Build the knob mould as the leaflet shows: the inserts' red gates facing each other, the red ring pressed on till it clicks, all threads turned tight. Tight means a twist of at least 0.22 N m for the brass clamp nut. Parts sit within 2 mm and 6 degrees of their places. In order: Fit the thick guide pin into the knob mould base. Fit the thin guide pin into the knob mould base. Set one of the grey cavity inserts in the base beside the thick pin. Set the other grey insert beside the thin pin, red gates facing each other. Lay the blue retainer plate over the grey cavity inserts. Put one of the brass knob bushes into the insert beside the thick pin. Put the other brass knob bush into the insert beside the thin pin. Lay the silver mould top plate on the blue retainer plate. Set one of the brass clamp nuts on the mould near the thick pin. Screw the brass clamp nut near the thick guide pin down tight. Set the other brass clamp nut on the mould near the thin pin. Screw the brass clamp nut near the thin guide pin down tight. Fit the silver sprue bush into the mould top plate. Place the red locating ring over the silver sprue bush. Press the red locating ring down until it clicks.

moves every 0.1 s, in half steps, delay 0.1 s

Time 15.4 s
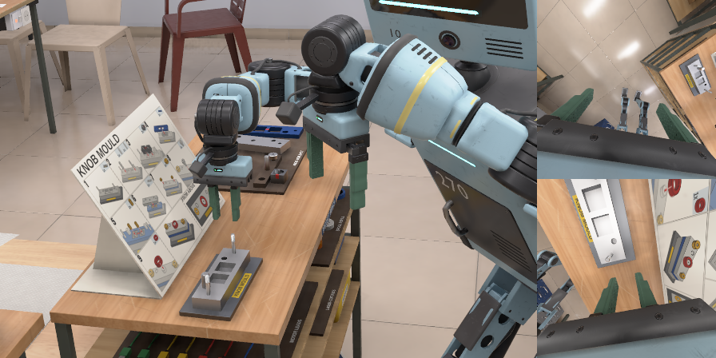C524 R471706662500600500404500528031e497659734 L520638544499600500456500590110e584620519

R520502608
R521502606
R523500606
R523500606
R520500608
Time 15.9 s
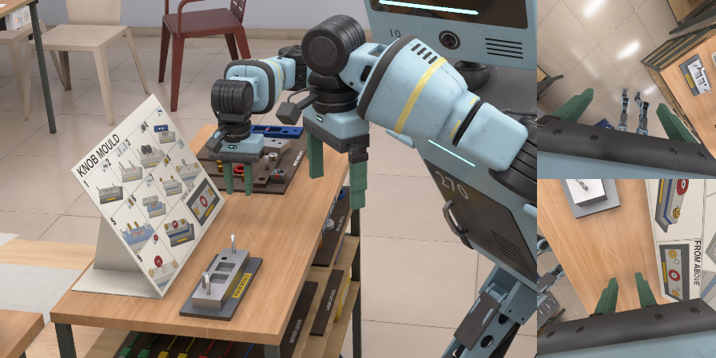C524 R476706691500600500404500527031e515659757 L520638544499600500456500590110e584620519

R520500608
R521500606
R521500606
R521500606e587498543
R521500606
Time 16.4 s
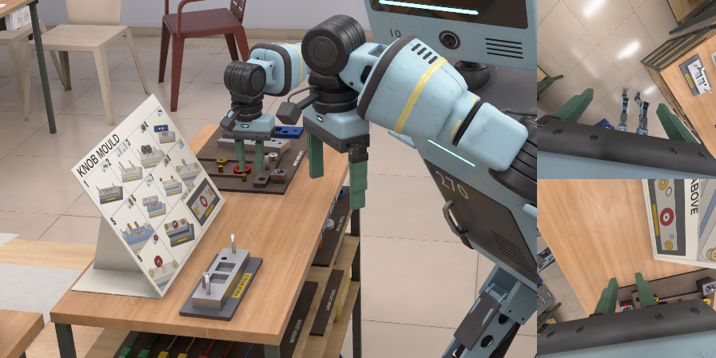C524 R482706720500600500404500527031e539657772 L520638544499600500456500590110e584620519

R521500606
R522502608
R519500602
R517500589500498502500e559504511
R512506569
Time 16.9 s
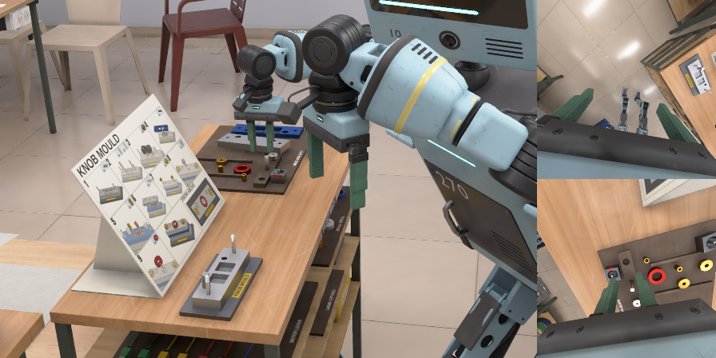C524 R488706747500600500404500527031e559656777 L520638544499600500456500590110e584619519

R508516544502500500500
R505520521
R501514506
R500506502
hold
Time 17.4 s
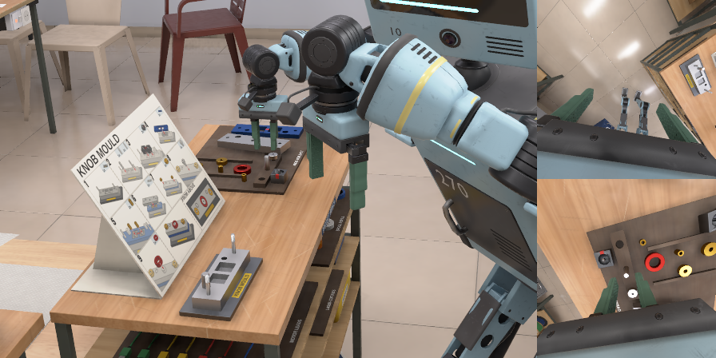C524 R489709754500600501404500527031e562656777 L520638544499600500456500590110e584619519

R500500500
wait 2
R500514498
R500528498
R500534500
R500534500
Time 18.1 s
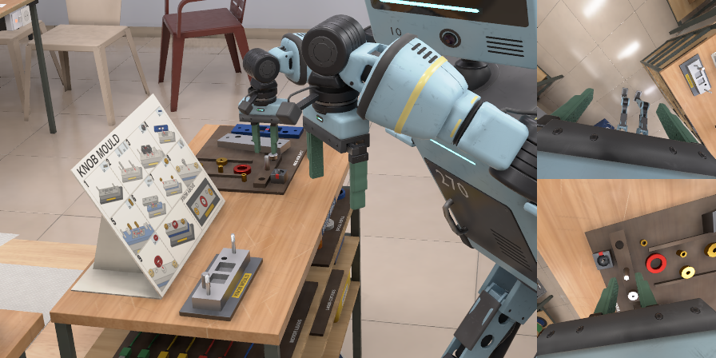C524 R489713753500600501404500527031e562656777 L520638544499600500456500590110e584619519

R500532500
R500526500
R500516500
hold
hold
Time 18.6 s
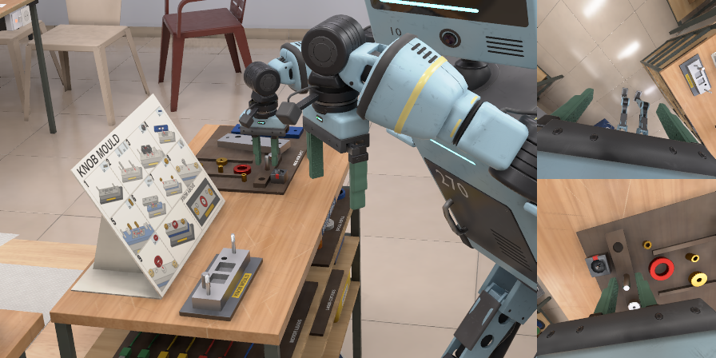C524 R489720753500600501404500527031e562656777 L520638544499600500456500590110e584619519

R500498500500500500469
hold
R500500500
hold
R500498500
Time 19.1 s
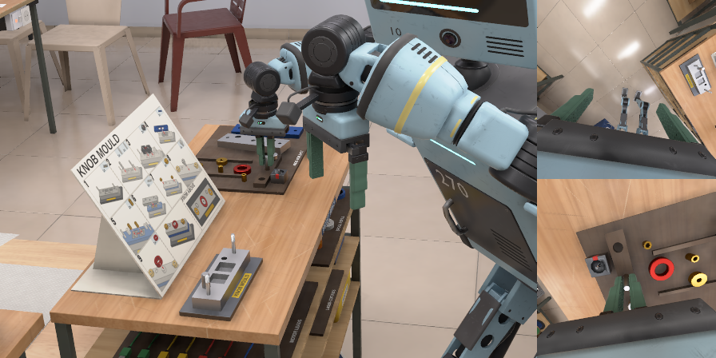C524 R489719753500600501404500527011e562656777 L520638544499600500456500590110e584619519

R500484500e504506501
R500464500e506506501
R499440496e502502500
R498424490e492496499
R495424467e476496496
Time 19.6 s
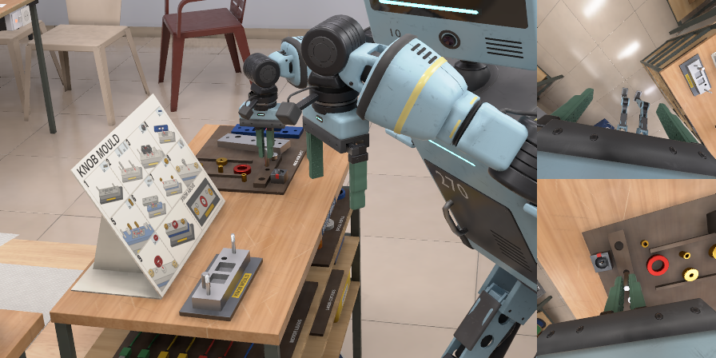C524 R489710753500600501404499527010e562656777 L520638544499600500456500590110e584620519

R490436442e458498494
R486462417e445504492
R480484400
R479496394
R481498394
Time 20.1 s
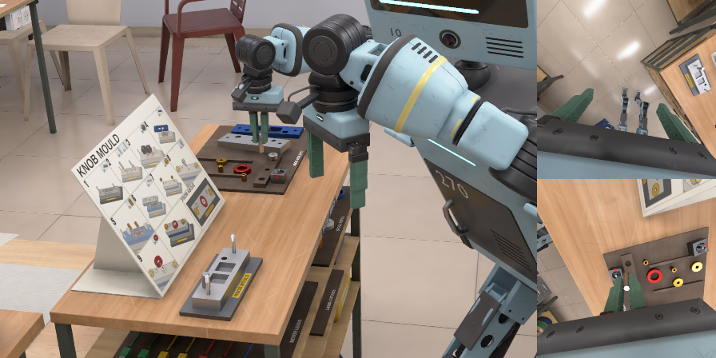C524 R485698733500600501404500527010e546656774 L520638544499600500456500590110e584619519

R481500394
R481500394
R481500394
R479500394
R479500394
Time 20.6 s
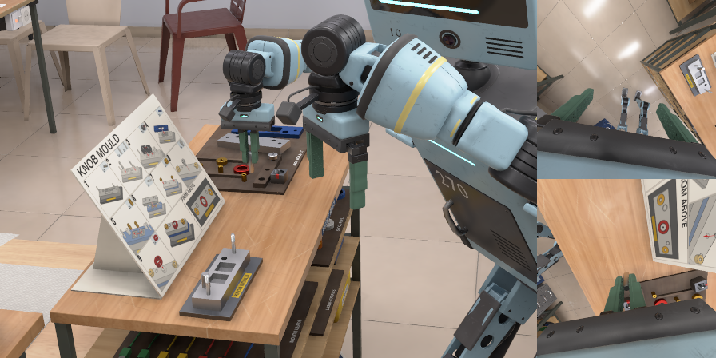C524 R480698704500600501404500527010e523657763 L520638544499600500456500590110e584619519

R481500394
R481500394
R479500394e428498425
R479500396
R479498394
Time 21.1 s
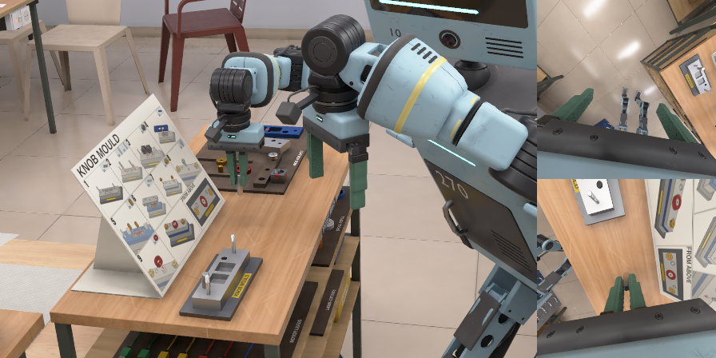C524 R474699675500600500404500527010e502658742 L520638544499600500456500590110e584620519

R481498394
R481500396
R483504398
R483514409
R488534433e483508441
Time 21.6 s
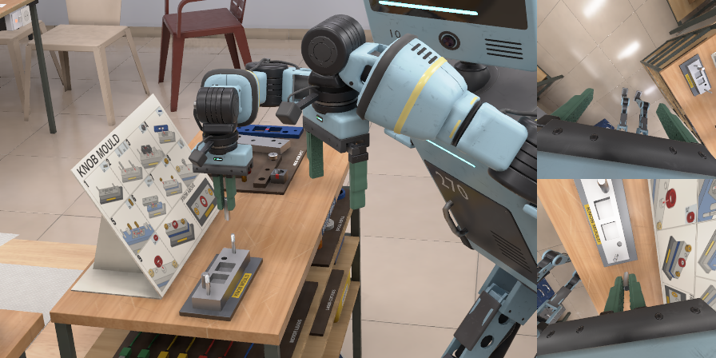C524 R469699647500600501404500527010e490658717 L520638544499600500456500590110e584620519

R492550460498500500500e493514469
R496548483
R499538496
R500522500
R500512502
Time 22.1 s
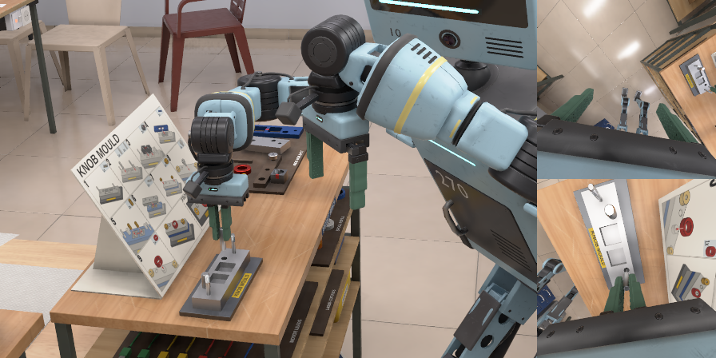C524 R468710640500600500404500527010e489662713 L520638544499600500456500590110e584619519

hold
hold
hold
R500508498
R500518498502500500500
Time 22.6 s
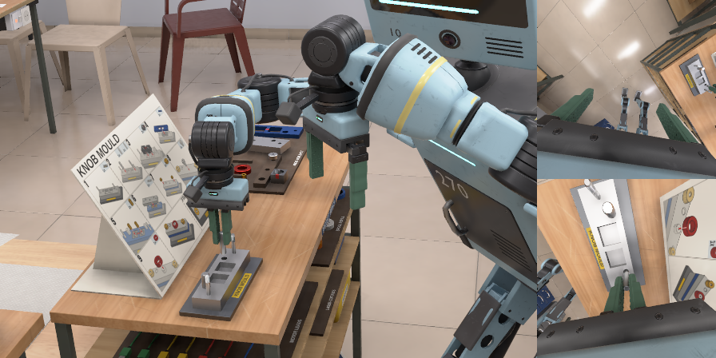C524 R468711640500600500404500527010e489663713 L520638544499600500456500590110e584619519

R500524500
R500524500
R500524500
R500524500
R500514500
